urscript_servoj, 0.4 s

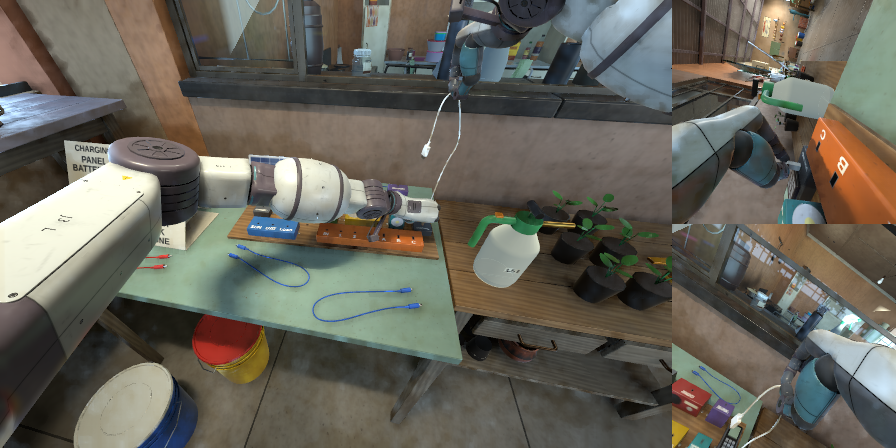R joints 127 45 -76 100 54 -76 55, 871 -170 433, 30 0 -95, 95 0 30, 0, tips 24 48 134, 28 64 136, 9 56 80. L joints 115 20 -109 82 59 -1 -18, 869 -185 74, 67 -32 -67, 17 94 -28, 0, tips 17 -50 152, 24 -70 156, 9 -56 78. Torso joints 395. Base. Camera 230 12 574, 75 10 -66, 14 -99 0
servoj([2.2226, 0.7822, -1.3236, 1.7463, 0.9428, -1.3304, 0.9634]) # right
rq_move(255) # right
set_thumb([0.024, 0.048, 0.134]) # right
set_index([0.028, 0.064, 0.136]) # right
set_middle([0.009, 0.056, 0.080]) # right
servoj([2.0085, 0.3561, -1.8968, 1.4304, 1.0256, -0.0092, -0.3223]) # left
rq_move(255) # left
set_thumb([0.017, -0.050, 0.152]) # left
set_index([0.024, -0.070, 0.156]) # left
set_middle([0.009, -0.056, 0.078]) # left
set_torso([0.395])
set_base([0.000, 0.000, 0.0000])

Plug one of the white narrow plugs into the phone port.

servoj([2.2221, 0.7806, -1.3238, 1.7406, 0.9437, -1.3281, 0.9604]) # right
rq_move(254) # right
set_thumb([0.024, 0.053, 0.132]) # right
set_index([0.029, 0.059, 0.133]) # right
set_middle([0.009, 0.055, 0.080]) # right
servoj([2.0218, 0.3402, -1.9256, 1.4158, 1.0293, -0.0143, -0.3191]) # left
rq_move(254) # left
set_thumb([0.023, -0.061, 0.149]) # left
set_index([0.027, -0.053, 0.151]) # left
set_base([0.000, 0.000, 0.0001])
